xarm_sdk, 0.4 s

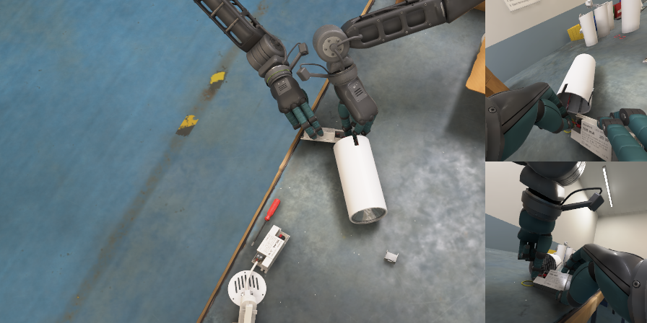R 471 211 32, 35 70 -63, 66 29 69, 34, tips 16 22 124, 23 72 125, 6 71 125, -10 43 56. L 452 290 29, 18 0 -98, -38 -92 -7, 0, tips 15 -41 125, 17 -52 125, 6 -44 68, -10 -41 60. Base. Camera 1242 498 1352, -42 -27 -87, -42 90 -8
right.set_servo_cartesian([471.0, 211.3, 32.5, 132.0, -20.8, 135.5])
right.set_gripper_position(302)
right.move_thumb(15.7, 22.0, 124.0)
right.move_index(23.4, 71.5, 125.5)
right.move_middle(6.4, 70.8, 124.7)
right.move_ring(-10.0, 43.4, 55.6)
left.set_servo_cartesian([451.8, 290.1, 29.5, -176.1, -9.6, -22.9])
left.set_gripper_position(0)
left.move_thumb(14.7, -41.5, 124.7)
left.move_index(16.9, -51.7, 125.5)
left.move_middle(6.5, -43.8, 68.2)
left.move_ring(-9.9, -40.9, 60.2)
base.move(0.0, 0.0, 0.0)

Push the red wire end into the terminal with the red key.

right.set_servo_cartesian([470.7, 211.5, 32.5, 132.0, -20.7, 135.6])
right.set_gripper_position(169)
right.move_thumb(17.7, 50.5, 115.0)
right.move_index(22.2, 56.0, 121.6)
right.move_middle(5.8, 57.8, 119.7)
right.move_ring(-9.9, 42.8, 55.8)
left.set_servo_cartesian([457.9, 278.0, 32.1, -176.1, -9.6, -22.9])
left.move_thumb(15.5, -45.4, 123.3)
left.move_index(17.3, -47.8, 124.2)
left.move_middle(6.5, -43.8, 68.1)
left.move_ring(-9.9, -40.9, 60.6)
base.move(0.0, -0.1, 0.0)
